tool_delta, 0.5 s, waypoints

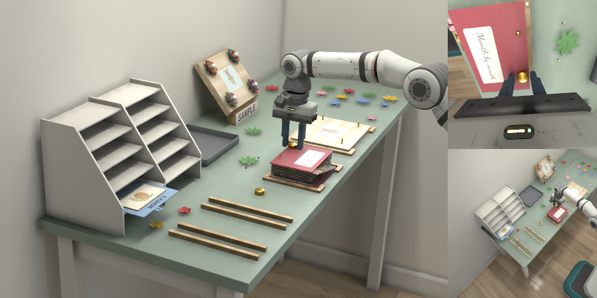R 210 761 1839, 1 100 0, -88 1 47, 33. Base. Camera 823, 1 39 92, 100 -3 0

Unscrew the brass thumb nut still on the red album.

R500500500500500500467 B500500500
